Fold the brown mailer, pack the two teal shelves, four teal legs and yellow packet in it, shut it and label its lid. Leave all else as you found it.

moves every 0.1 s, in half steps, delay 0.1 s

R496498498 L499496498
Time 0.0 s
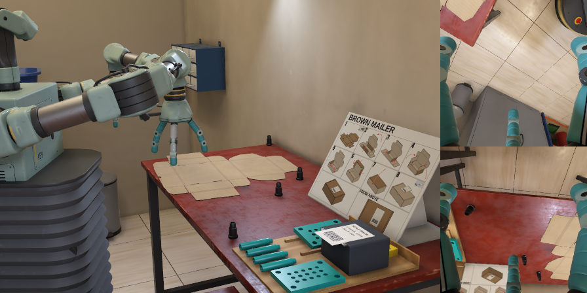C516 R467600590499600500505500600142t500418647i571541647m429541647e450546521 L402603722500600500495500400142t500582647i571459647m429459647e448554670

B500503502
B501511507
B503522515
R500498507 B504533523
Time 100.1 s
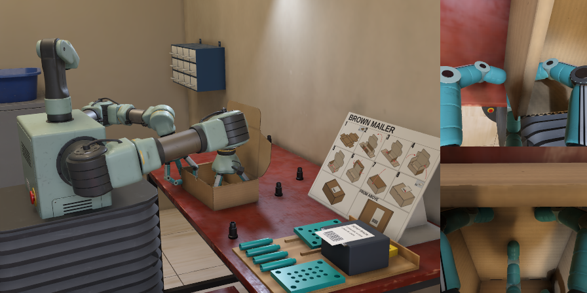C516 R501653639500600500400500505056t500465637i531518637m468518637e502580570 L464650667529595490588470463023t500525634i516491631m488493628e387595708

Rm493501504 L496486505487500494500m504502497
L496488505492498495500i492507494
Rt500499501 L498494504503498501500t500486489i491508493m504502498
Rt500499500 L499500505509496504500t500485489
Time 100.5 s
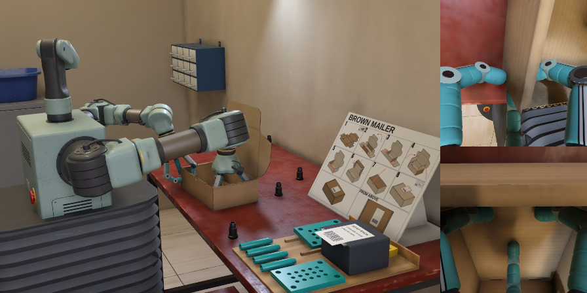C516 R501653639500600500400500505056t500465637i531518637m468518637e502580569 L464648667531593483586464464019t500524634i516490631m490494627e383595709

L500506504514496508500i491508493m503503498
L499508505513496506500t500485489i490509492m504503498
hold
Ri508505505 Lt500484489i489510491m505504498
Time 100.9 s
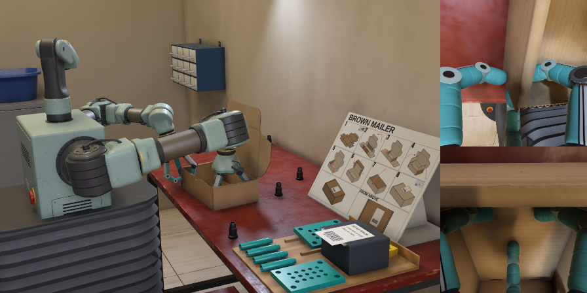C516 R501653639499600501400499505056t500464637i531518637m468517637e502580570 L464648667529595490587469462019t500523633i515490631m491494626e387594708

Rm493502504
Lt500483488i488511490m505505497
hold
L497506506t500482486i487512488m506506496
Rm493503504 L499504505
Ri508506505 L499500505t500481486i486513487m507506496
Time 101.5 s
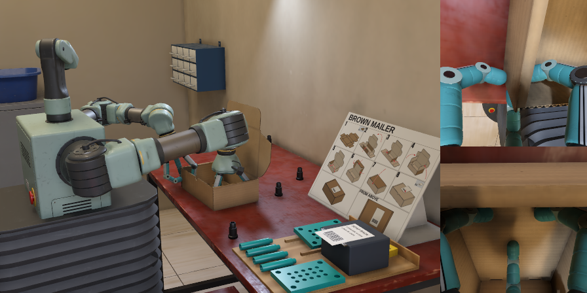C516 R501653639499600500400499505056t500464636i531518637m468517637e502580570 L464648667529595491587470462019t500523632i515490631m490494626e387594709

L499494505
L499490505t500480485i485513486m508507495
L498488504
Lt500480484i485513485m509507493
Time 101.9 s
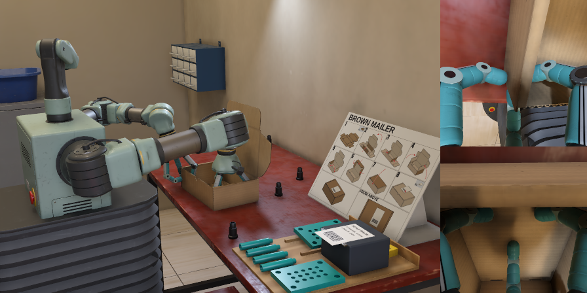C516 R501653639499600500400499505056t500465636i532518637m469518637e503580569 L464648667528596491588471462017t500521632i514491631m490495627e387594709

Lm510507492
Lt500485487m510507491
Lt500488490i485512485m511506491
Lt500485491i480514484m515508489
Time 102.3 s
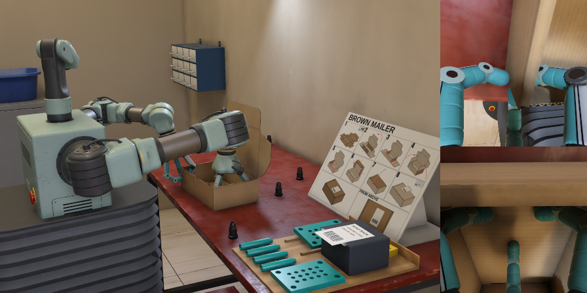C516 R501653639499600500400499505056t500465636i532518637m469518637e503580569 L463648668527596491588471462009t500514627i513493630m491496627e387593709

Rm493503504
Rt500500501 L504490502
Li479514481m516508486
R498524497m493504504 Lt500486490i481513482m515508487
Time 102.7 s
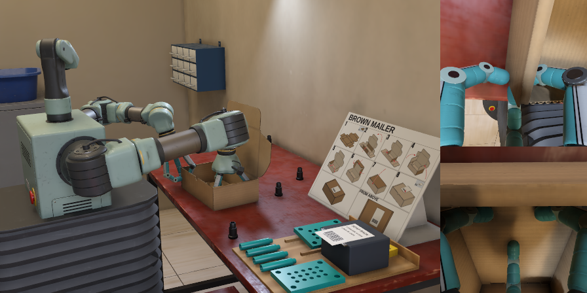C516 R501653639499600500400499505056t500465637i532518637m469518637e503580569 L463647668527596491588471463009t500513630i513493632m491496629e387593709

R496510498 L504498502t500487490i481512483m514507487
R495486503499500498500i507506504m493504503 Lt500488491i482512484m514507488
R491452508 L504502502t500489492i483511485m513506488
R488428514502504499500t500502498i501501501m499501501 L502502499m513506489
R488418519506508499500t500504498i490493496m510494497 L498502497500498500500
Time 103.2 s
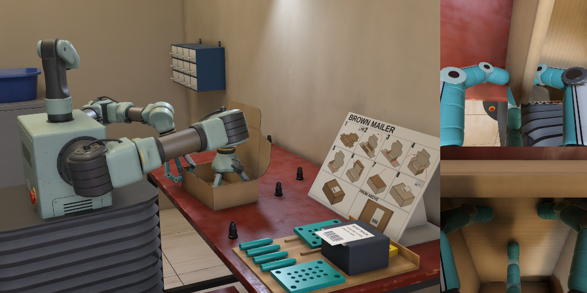C516 R500651639499600499400499505064t500465637i536522641m464521640e502579570 L464648668528596491588471463009t500513630i513493632m491496629e387593709

R484436521509514499500t500510496i481487492m519489493 L495502491i482511484m514506488
R486454524510518501500t500501498i495496494m505497494 L493502488500496500500
R486466527512520500500t500499498i499500495m500500495 L491502484t500488492i481510484m515506488
R486470527513520502500i501501498m499501498 L490502483498496501500
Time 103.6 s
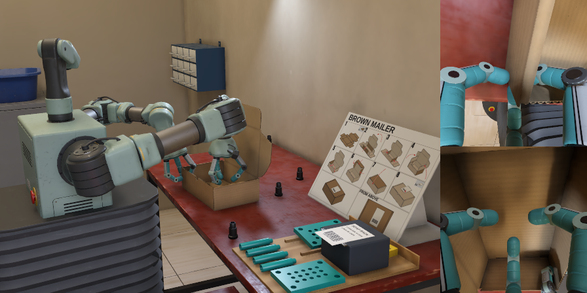C516 R498639644500600504401499513041t500471634i524514634m476514634e500572571 L463648667528596492589471464009t500513630i513493632m492496629e387593709

R485472525513520502500t500505499i496498499m504498499 L490502483498496501500
R486470524511520503500t500503503i492495497m508495497 L492502486i480510483m515505487
R486472524511520503500t500496503i498499500m502499500 L494502490
R486470527511520503500t500505499i497498500m503498500
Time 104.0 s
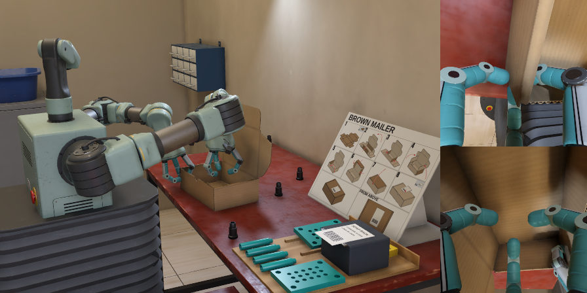C516 R496634649500599511403497525035t500472635i521512632m479512632e499570572 L462648665528596492589471465009t500513630i513493632m492496629e387593708

R486472527511520503500t500508497i497498501m503498501
R486470527511520503500t500509497 L497502495
R486472527512518505500t500505499i496498500m504498500 Lt500489493i480509483m516505486
R485476530512518505500t500503500i496498500m504498500
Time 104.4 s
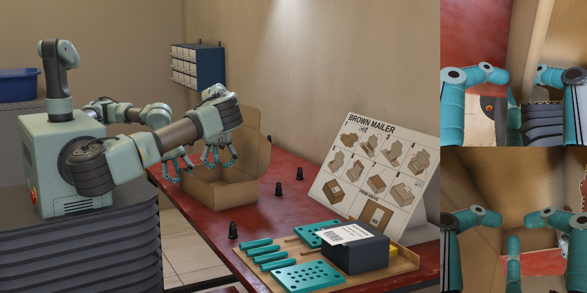C516 R494630654500599516406494535028t500477633i519511632m481511633e498570573 L462648665528596492589471465009t500513630i513493632m492496629e387593708

R484482535513516506500t500503500i496498500m504498500
R481492543513514506500t500504500i496498500m504498500
R481498551513512506500t500504500i496497500m504498500
R481504558513510506500t500504500i496497500m504498500
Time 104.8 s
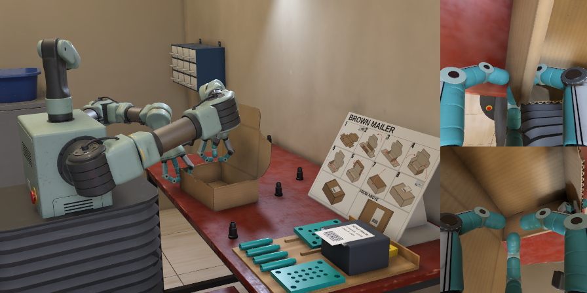C516 R491627661498597524411487544018t500482633i514508632m486508633e496571577 L462648665528596492589471465009t500513630i513493632m492496629e387593708

R482508560512510505500t500504500i496497500m504497500 Lt500490494i479508483m516504485
R480510561513508506500t500505500i496498500m504497500
R482510552510508506500t500505500i496498500m504497500
R487508540509506504500t500505500i496498500m505498500
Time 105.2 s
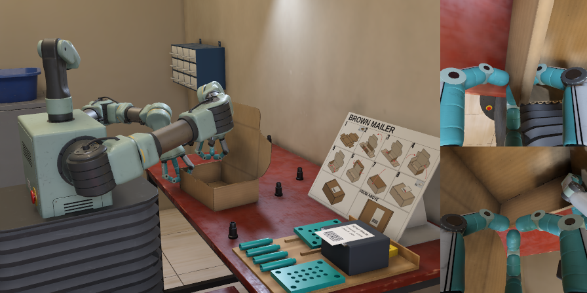C516 R488628671496595530414482547008t500486633i510505633m490506633e492574582 L462648665528596492589471465008t500513630i511491631m493495628e387593708

R491502524t500505500i496498500m505498500
Rt500505500i496498500m504498500
R498498501503500501500t500505499
Rt500503498i495498497m505497497
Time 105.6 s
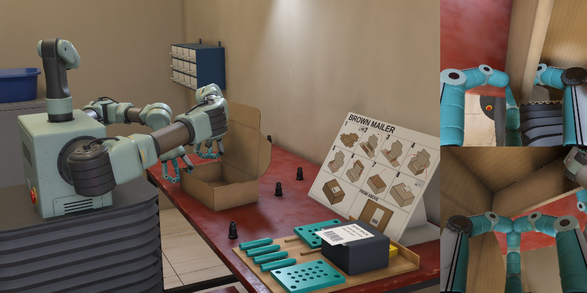C516 R486629677496594534415479549000t500492634i507504634m493504634e489577586 L462648665528596492589471465008t500513630i511491631m493495627e387593708

Rt500503497i495497496
Rt500503497m506497496 Li481511483m516506486
hold
hold
R497496495
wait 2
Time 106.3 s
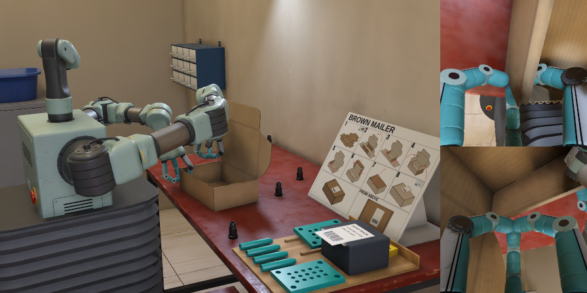C516 R486630677495594534415478549000t500492633i506504634m494503634e489577586 L462648665528596492589471465008t500513630i511491631m493495627e387593708

hold
R497506499500498500500t500503498m504497496
R496514505 Lt499493497i485509487m512503490
R494524506500496500500i496497497 Lt499495498i487507489m510501492
R495528503500498500500 Lt499496499i488506491m509500494
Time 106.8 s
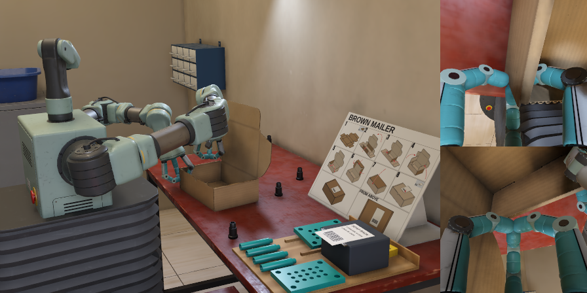C516 R486631677495594534415478548000t500492633i506504633m494503634e489578586 L462648665528596492589471465008t500513630i511491631m493495627e387593708

R497530499 Lt499497499i490505492m507500495
R499530498 Lt499498500i491505493m506501496
R499528498 Li492505494m506502496
R499528498 Lt500499500m505502496
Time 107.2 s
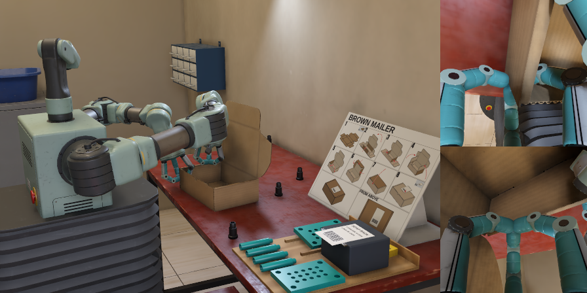C516 R485635678494594534415478547000t500493632i506504633m494503633e489581587 L462648665528596492589471466008t500514631i510491631m495493626e387593708

R497532499t500502499i497497498 Li493504495m504502497
R498532501m504497498 Li494503496m503502498
Rt500501500 Lt500499500i498501499m501500500
Ri498497500 Lt500500499i501499500m499499500
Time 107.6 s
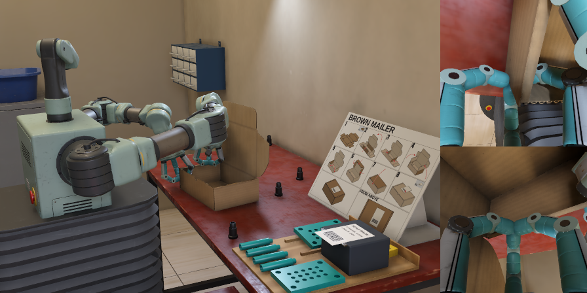C516 R485636678494593535415477547000t500493631i505504631m493504632e489582587 L462648665528596492589471466008t500514632i511491631m495493626e387593708

Lt500502499i502499500m498499500
Rm504497499 Lt500503499i503498500m496498500
Lt500505500i504498500m496498500
Lt500511502i508496501m489495504
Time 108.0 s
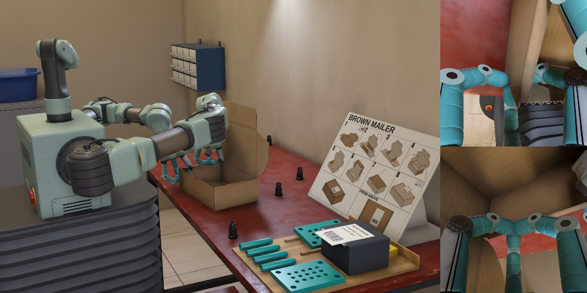C516 R485636678494593535415477547000t500493631i506504631m493504632e489582587 L462648665528596492589471466013t500517631i513490631m493492626e387594708

Rt500500501i498498500 Lt500511502i508497502m488496505
Lt500507501m489497505
Rm503497499 Lt500501500i504500501m493499503
Lm496499502
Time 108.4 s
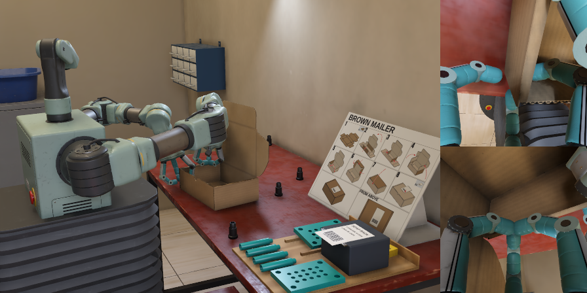C516 R485636678494593535415477547000t500493630i506505630m493504631e489582587 L462648665528596492589471466033t500527633i521487632m481488631e387594708

hold
hold
Lm499500500
hold
Rt500499501
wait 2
Ri499498501
hold
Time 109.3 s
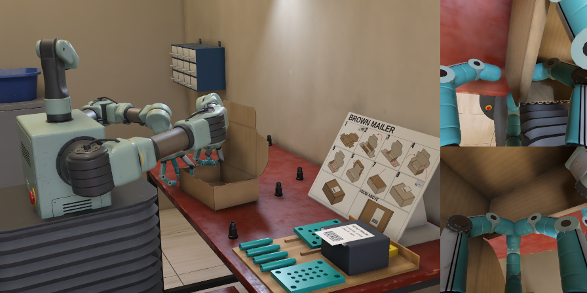C516 R485637678494593535415477547000t500493630i505504630m493504631e489582587 L462648665528596492589471466035t500526633i522487633m478487632e387594708

L503500498
Rm503497500
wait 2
R501518497 L500498500
R503506494
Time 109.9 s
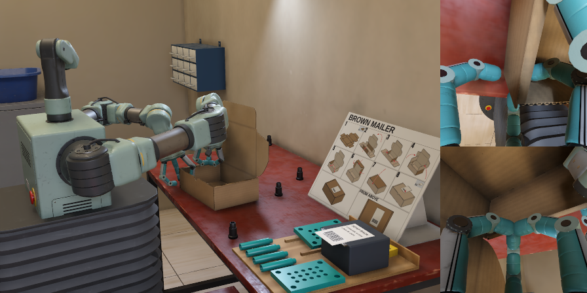C516 R485637678494593535415477547000t500493630i505504630m493504631e489582587 L462648665528596492589471466035t500526633i522487633m478487632e388594708

R506484487
R509460476497502499500m502497499
R513444444495506499500 L498486497
R514438406490510499500 L495472496
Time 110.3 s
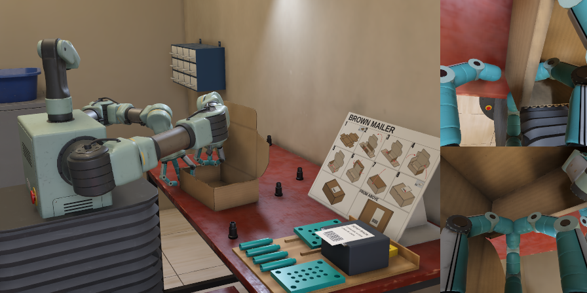C516 R486634676494594534415478548000t500491632i506504632m493503632e491578584 L462648665528596492589471466035t500526633i522487633m478487632e388594708

R516446373484512500500 L492450498
R520454356479516501500m503498498 L490434499
R521456351479516501500 L489420502
R521458351478516499500 L489414502498496501500t500501500i501499500m499499500
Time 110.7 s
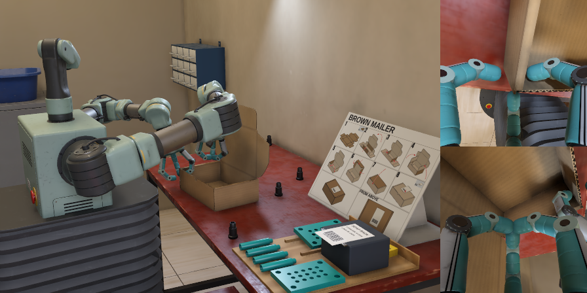C516 R489626659497596527418482554000t500491632i506504632m493503632e499571572 L461642665528596492589471466035t500526633i522487633m478487632e387590709

R525460349481512499500 L488418507496482505500
R530466350481506499500 L487428513492464510500t500504500i504498500m496498500
R538472348484498500500 L485444523488438514500t500503500
R544476349486492499500 L486456531483418519500t500503500i503498500
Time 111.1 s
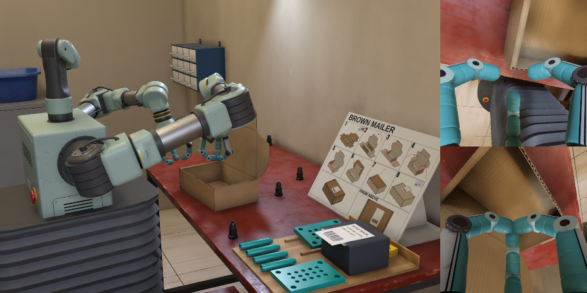C516 R493619633499599517423489562000t500491632i506504632m493503632e506562554 L459628666527596492593472474038t500527633i523486633m477486632e386584709

R546478350487490498500t500502499 L485464537483402522500t500503501i503498501m497498501
R547480352487488498500 L485466537484396524500t500504502i505497504m495497504
R547480352487488498500i497499498 L485468537487394521500t500504503
R547480352487488498500 L485468537490394522500m497498503
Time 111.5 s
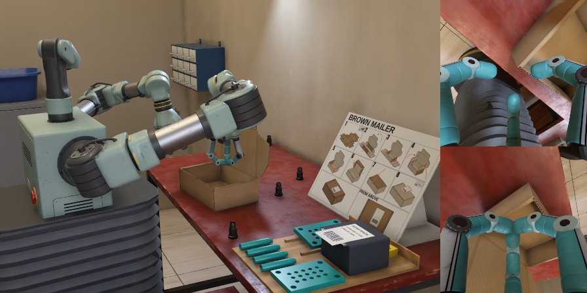C516 R501616608500600510419494559000t500491632i506504632m493503632e510558532 L457622673519598494595484527048t500532633i528484634m472484634e386581708

R545480355488488500500 L483468538493394520500t500504504i503498504m497498504
R542482366488488500500m504498498 L483468538495394519500
R532486393491490501500 L485468537497396518500t500505505i504498505m496498505
R523488424493494500500 L485470534498400517500t500503503i502499502m498499502
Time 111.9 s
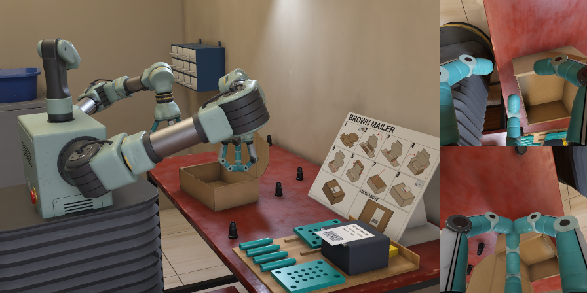C516 R509613583500600503415498553000t500491632i506504632m493503632e509556511 L454617680509600497561496579058t500536638i532481639m468481639e386578708

R512492461 L488474528501420513500t500503504i503499504m497499504
R504496484i497499499m503498498 L492482521503444510500
R500498496 L494490510503470505500
Lt500501501
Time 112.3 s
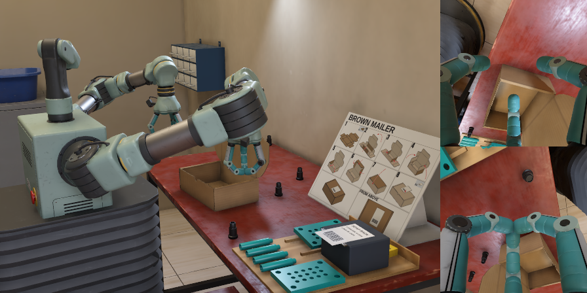C516 R513612574500600500414500551000t500491632i506504632m493503633e507555503 L451612685501600500513500599066t500540643i536480644m464480643e388575707

L499496498
Rt500503499 L499496498500500500500
hold
Ri497499498
hold
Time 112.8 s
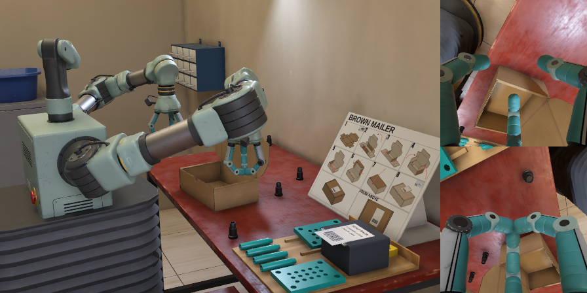C516 R512612573500600500414500551000t500492632i506504632m493503633e507555503 L451612686500600500510500600067t500541644i536480644m464480644e388574707

hold
R498498501 L496496498
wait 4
Rt500498502i501501501m499500501
Rt500477513i520512513m478512514 L499498498
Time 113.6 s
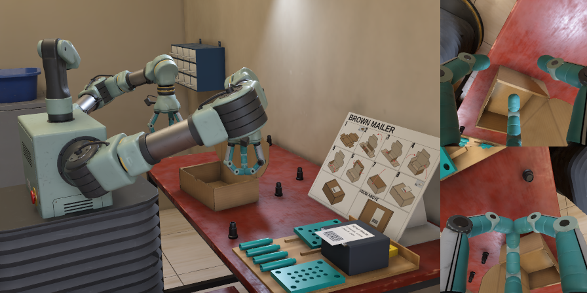C516 R512612574500600500414500551000t500492632i506504632m493503633e507555503 L451612686500600500510500600067t500541644i536480644m464480644e388574707

Rt500435513i551530517m446531516
Rt500416500i580546500m426543503
Rt500425484i567539488m431540484
Rt500460483i543525479
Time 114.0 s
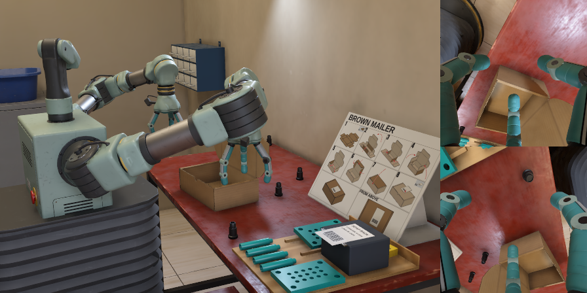C516 R512612574500600500414500551142t500409640i578546644m424543645e507555503 L451612686500600500510500600067t500541644i536480644m464480644e388574707

Rt500483489i517510486m480512484
Rt500493494i509505491
Rm496503495
Ri504502496m498502498
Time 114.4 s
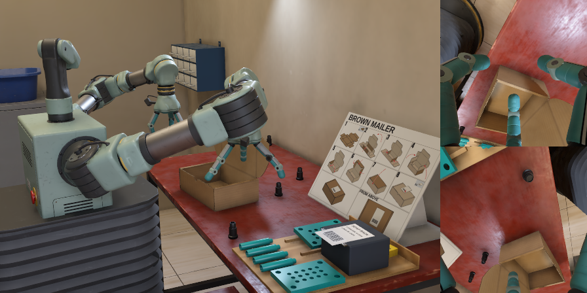C516 R512612574500600500414500551142t500392628i594555631m406554631e507555503 L451612686500600500510500600067t500541644i536480644m464480644e388574707

Rt500500499i504501496
R500498493500496500500t500502501i499499500m501500500
R504500486500488500500t500505503i494496505m505497504
R510502469500476500500t500501500i500500499m500500499
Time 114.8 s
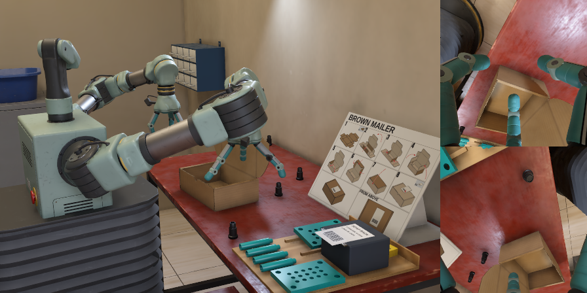C516 R513612573500600500413500549142t500393628i592553633m407554631e507555503 L451612686500600500510500600067t500541644i536480644m464480644e388574707

R518504452500460500500t500503502i499499500m503499502
R526504434500446500500t500503504i503502496m500500499
R530506424500438500500t500505505i501501497m503499501
R531504422500434500500t500504504i495497501m508495505
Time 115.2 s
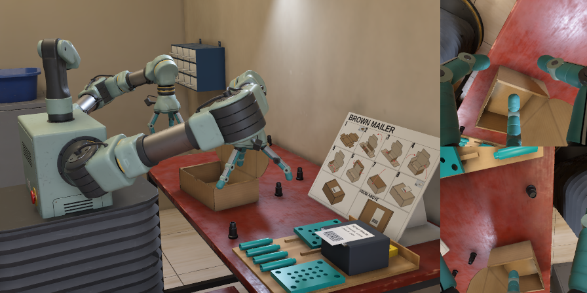C516 R517613564500600500403500523142t500397632i589552636m409553632e505556494 L451612686500600500510500600067t500541644i536480644m464480644e388574707

R531506422500432500500t500506505i495497501m504498502
R531506422500432500500t500506504i496497501m508495506
R531506422500432500500t500506504i496498503m503498503
R531506422499432498500t500505504i496498504m505497504
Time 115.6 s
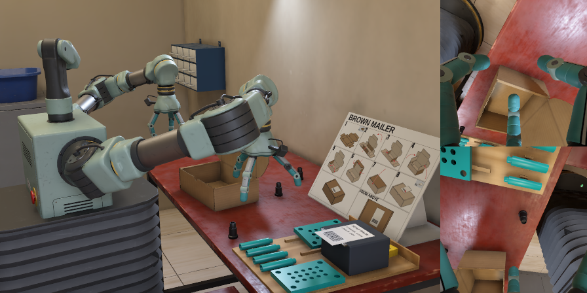C516 R522614552500600500401500488142t500403637i584548637m415549637e502558486 L451612685500600500510500600067t500541644i536480644m464480644e388574707

R531506422499432498500m505497504e475508450
R531506422499432498500t500509506i495497504m505497504e475506454
R531504422500432500500t500505503i493496504m505498503
R531504422500432500500t500510506i493496504m509495506
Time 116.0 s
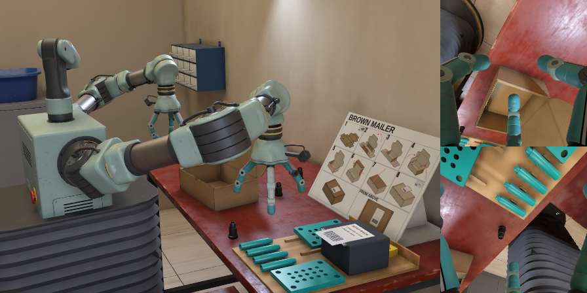C516 R528616537500600500416500446142t500411643i578545642m421545641e496560474 L451612685500600500510500600067t500541644i536480644m464480644e388574707

R531506422498434501500t500503502i494497504m504498503
R531506422497434499500t500509503m509495504
R531506422499432498500i496498502m504498502
R529506423499432498500t500508501i495497501m509495502e482528466
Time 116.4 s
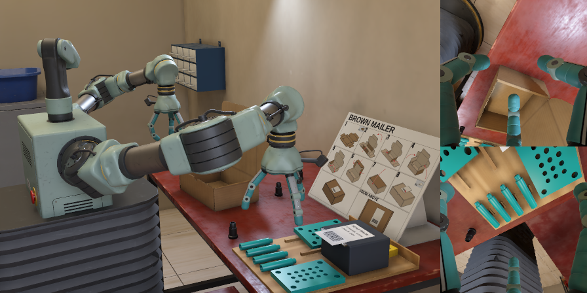C516 R533617524500600500443500418142t500420646i572542646m430541646e492563467 L451612685500600500510500600067t500541644i536480644m464480644e388574707

R531506422500432500500t500505501i495497501m506496501e484530470
R530518424500438500500t500505500i496497500e489536474
R530538429500448500500t500502500i496497500m503498500e491536477
R525558439499464498500t500502500i496498500
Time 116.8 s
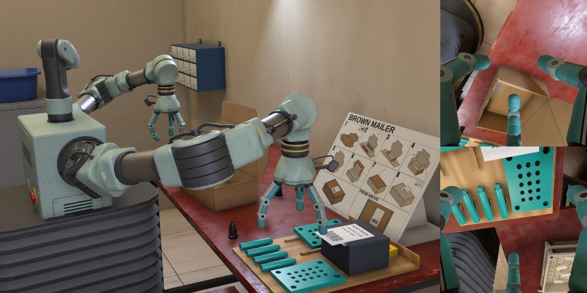C516 R539620511499600500477500403133t500426647i566538647m436537647e489569461 L451612685500600500510500600067t500541644i536480644m464480644e388574707

R519570454499480498500t500498500i499499500
R512560470t500503501i494497501m506496501e502536492
Rt500501500i499499500m500500499e502524496
R501510495t500504501i495497501m504498501
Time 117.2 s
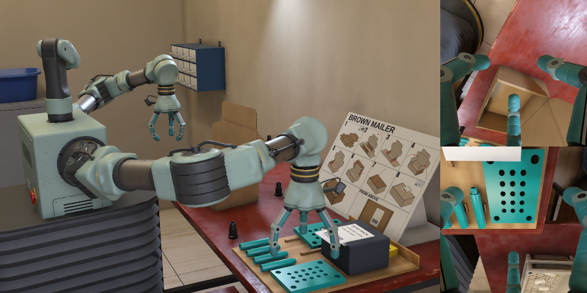C516 R542630505500600500485500401127t500427647i562536647m439535647e488574459 L451612685500600500510500600067t500541644i536480644m464480644e388574707

Rt500500499i502501499m497502499
hold
hold
hold
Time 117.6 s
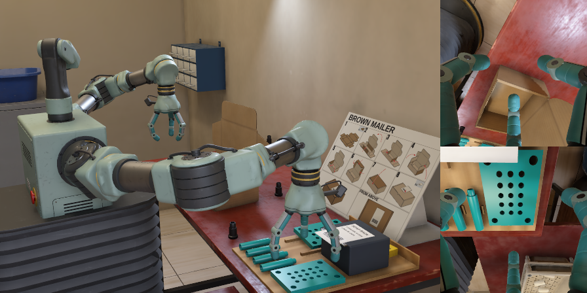C516 R542631504500600500485500401128t500428647i563536647m438536647e488576458 L451612685500600500510500600067t500541644i536480644m464480644e388574707

hold
R498496501
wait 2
R497506502t500499500m499501500
R495518503t500496500i503502500m497502500
R494538506
R494554506m498501500
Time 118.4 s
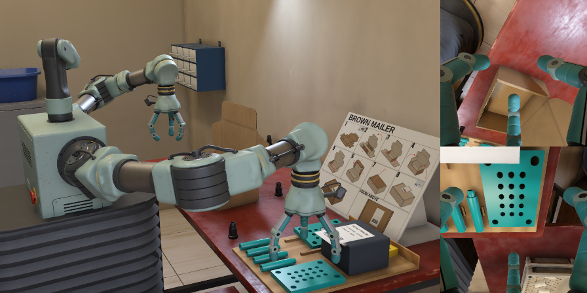C516 R542633505500600500485500401134t500425646i565537646m435538646e489576458 L451612685500600500510500600067t500541644i536480644m464480644e388574707

R494558506t500499500
R496554505m499500500
R497546502500500500500
R498538501
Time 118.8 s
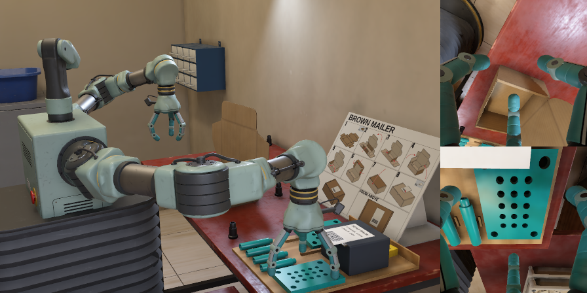C516 R541643506500600500485500401137t500423646i566538646m434538646e489579458 L451612685500600500510500600067t500541644i536480644m464480644e388574707

R497528499
R497518499
hold
hold
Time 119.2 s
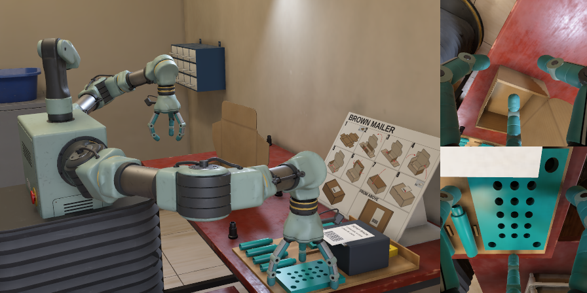C516 R541648506500600500485500401137t500423646i566538646m433538646e490581458 L451612685500600500510500600067t500541644i536480644m464480644e388574707

hold
Rt500505500i496497500m505498500
Rt500513500i489494500m511494500
Ri489494500m511494500
Rt500509500i490494500m511494500
Rt500505500i495497500m505497500
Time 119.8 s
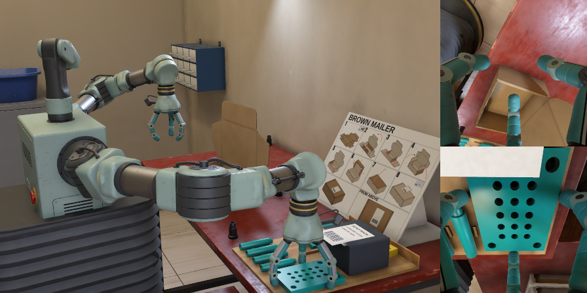C516 R541649506500600500485500401117t500434646i557533646m442533646e490581458 L451612685500600500510500600067t500541644i536480644m464480644e388574707

Rt500504500i499499500m505497500
Rt500496501i494497501m505497501
Rt500500502i488493501m511493501
Rt500506502i483490501m515491501
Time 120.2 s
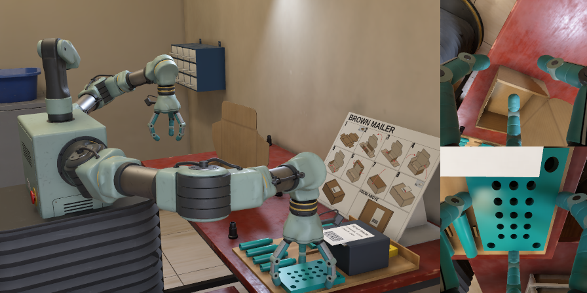C516 R541648506500600500485500401109t500435647i553531647m448530647e489581458 L451612685500600500510500600067t500541644i536480644m464480644e388574707

R499490498t500510501i488492500m511494500
R498480492t500516500i485491499m514493499
R497466479i486490499m514493499
R495456464t500514500m514492499
